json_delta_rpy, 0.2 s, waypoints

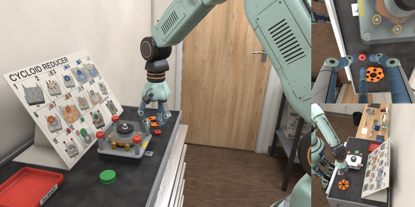R 399 -290 1015, 0 0 -100, 82 -57 0, 34, tips 0 -25 146, 22 13 147, -21 12 146. Base. Camera 222 431 1380, 22 -90 -37, -97 -24 0

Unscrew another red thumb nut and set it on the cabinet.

{"arm": {"position": {"x": 11.9, "y": 17.1, "z": 40.5}, "rotation": {"roll": 0.0, "pitch": 0.0, "yaw": -13.2}, "thumb": {"thumb_x": 0.0, "thumb_y": -0.2, "thumb_z": 0.1}, "index": {"index_x": -0.3, "index_y": -0.3, "index_z": -0.4}, "middle": {"middle_x": -0.1, "middle_y": 0.0, "middle_z": -0.1}}}
